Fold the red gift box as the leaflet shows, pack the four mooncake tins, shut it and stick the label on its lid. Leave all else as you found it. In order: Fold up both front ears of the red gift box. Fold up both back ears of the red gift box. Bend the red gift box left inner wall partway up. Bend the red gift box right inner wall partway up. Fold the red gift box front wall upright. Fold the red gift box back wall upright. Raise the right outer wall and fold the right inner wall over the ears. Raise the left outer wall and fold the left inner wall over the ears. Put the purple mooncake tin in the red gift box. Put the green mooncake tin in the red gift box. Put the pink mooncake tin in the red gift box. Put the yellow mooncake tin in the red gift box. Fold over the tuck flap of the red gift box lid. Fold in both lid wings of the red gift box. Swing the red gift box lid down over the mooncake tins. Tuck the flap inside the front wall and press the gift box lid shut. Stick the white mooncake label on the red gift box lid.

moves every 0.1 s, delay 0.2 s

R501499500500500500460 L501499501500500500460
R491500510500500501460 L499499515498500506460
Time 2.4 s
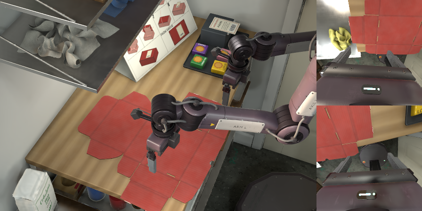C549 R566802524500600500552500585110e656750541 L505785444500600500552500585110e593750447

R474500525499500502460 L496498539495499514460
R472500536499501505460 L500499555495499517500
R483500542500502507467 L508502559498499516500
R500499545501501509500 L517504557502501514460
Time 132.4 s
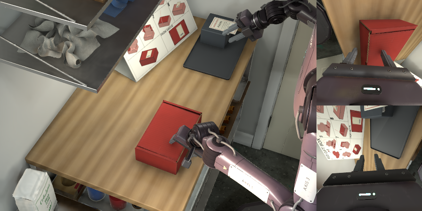C549 R569789590428566521562575479030e666746516 L520814473473588540417458537072e590755381

R541507544504504509500
R537506540504504508500
R532504534503504507500
R522502523502503505500
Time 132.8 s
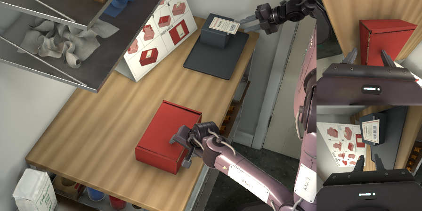C549 R587793610422555530551584480030e668744521 L520814473473588540417458536072e590755381

R513501513502502502500 L501501499
R506500505501501501500
hold
hold
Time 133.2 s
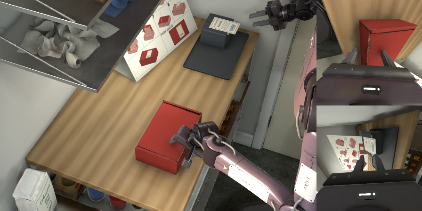C549 R594794617420550533546587480030e668743524 L520814473473588540417458537072e590755381

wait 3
R501499499
R502498498
R503498498
hold
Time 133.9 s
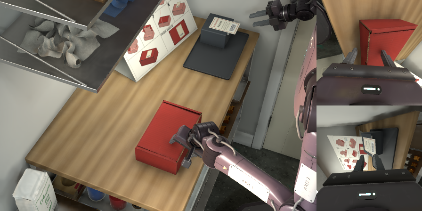C549 R594793617420550533546587480030e668743524 L520814473473588540417458537072e590755381

hold
R499500499501500500496 L500499500500500500504
R497505500502500503500 L497487501
R494509501503500507500 L492473503500501500464
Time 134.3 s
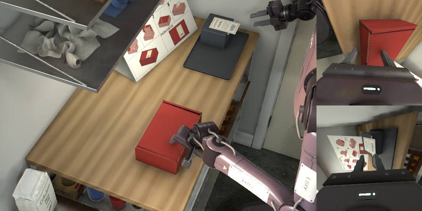C549 R594793617420550533546587481030e668743524 L520814473473588540417458537072e590755381

R493511502504500509500 L489469504499504501500
R494511502504500509500 L488473503497509503500e490502514
R494511502504500508500 L488483501494517506500
R493511501504500508500 L488491499492524509500
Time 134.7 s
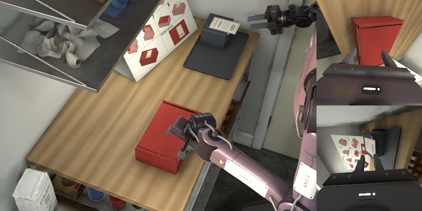C549 R592798618415540535537592485026e665745524 L517804475473588540420457541076e590756386

R493511501503500508500 L488496499491527510500
R493510502503500508500 L488497499491527510500
R493510502504500508500 L489497500491528510500
R493511502504501508496 L489497500491528510500e470493499
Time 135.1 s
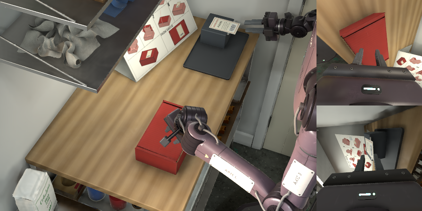C549 R588804620411525537523597490026e659746530 L510800475476589538451455575036e578755388

R493507502502501506500 L489497500491528510500e469491498
R493503502501500504500 L489497499491528510500
R494502501502500503500 L489497499492527510500
R494501502502500502500 L489497499492527510500
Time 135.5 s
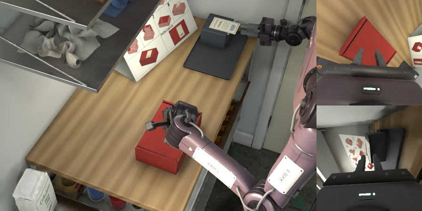C549 R585807621409516538514599494022e654746534 L506799476477591536489461592036e568752388

R494501502501500502500 L489497500491528510500
R493501502501500502500 L489496500491528510500
R494501501 L488497500491527510500
R494499501500500501500 L489497499491527510500
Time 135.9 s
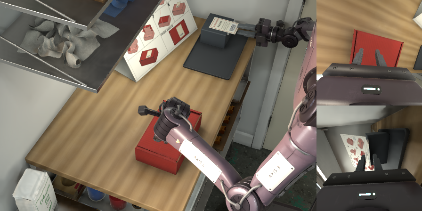C549 R581809622408511539510599496022e650745540 L500798476478592532539478589036e555746387

R494499501500500502500 L489497499491528510500
R494499502501500502478 L490497499492526510500
R497499501 L494498499495515506500
L498498499499505502500
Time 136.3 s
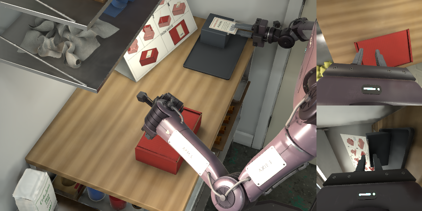C549 R578809624408509539508600497022e647745543 L494797476476593529574498567036e546741387

hold
hold
hold
L501500499
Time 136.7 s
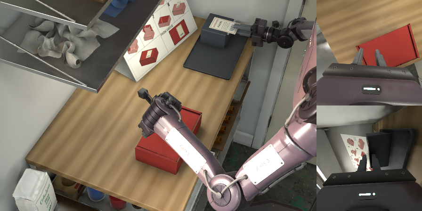C549 R578809624408509539508600497002e646745543 L494797476476593529577500563036e545740387

hold
hold
hold
hold
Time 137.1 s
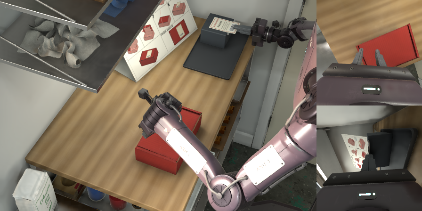C549 R578808624408508539507600497000e646745543 L494797476476593529577500564036e545740387

Re505500497
Re510500495
R500502499e510499496
Re510498498
hold
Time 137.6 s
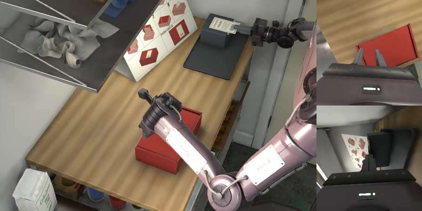C549 R578808624408508539507600497000e650744542 L494797476476592529577500564036e545740387

Re509497500
R502493498499500497500
R506480496498500496500e530492488
R508467490498500495500e538488481
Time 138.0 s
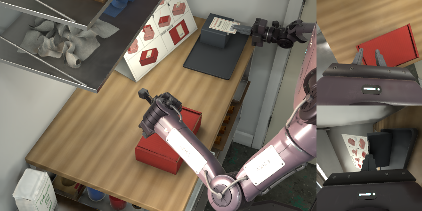C549 R578808624408508539508600497000e655743540 L494797476476592529577500564036e545741387

R508461481498500494500e540487475 L502499497500500500500
R498468468499500495500
R484483454
R475494447500499500500
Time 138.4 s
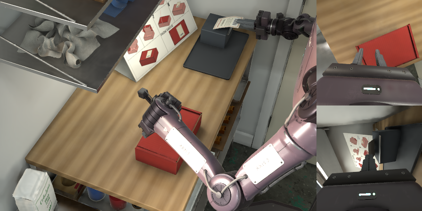C549 R581797620409516539515599494000e668739533 L494797476476593529577500564036e545740387

R472498445500499500500
R473499445e502504469
R474499443500500500500e501503469
R474499443
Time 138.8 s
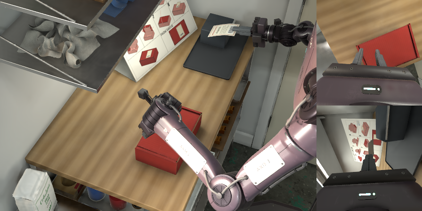C549 R570793595409519538517598493000e674741514 L494797476476593529577500564036e545740387

R474499444
R474499444500499500500
R474500445499499499500
R474500445
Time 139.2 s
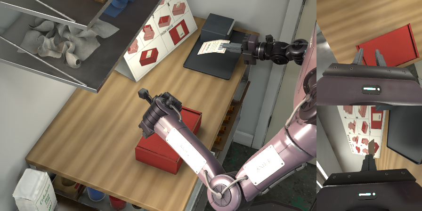C549 R558792571410519538518598493000e672742499 L494797476476593529577500564036e545740387

R474500445
R474500445
R474499445500500499500
R474499445e490501487
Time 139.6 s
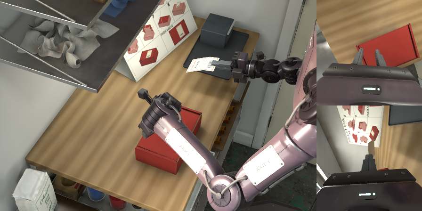C549 R546793547410520538519598492000e668742487 L494797476476593529577500564036e545740387

R474499446e492505500
R475500446e490509506
R475500446e485511505
R475500446499499499500e480513506
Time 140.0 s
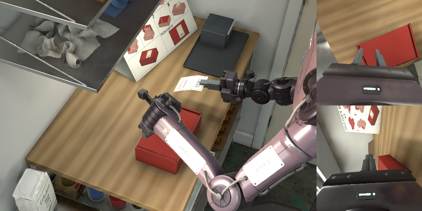C549 R534793522410521538520598492000e664744484 L494797476476593529577500564036e545741387

R474500445e474515508
R479502454500500499500e472514507
R486506468500500498500e476510503
R492507480e483506501
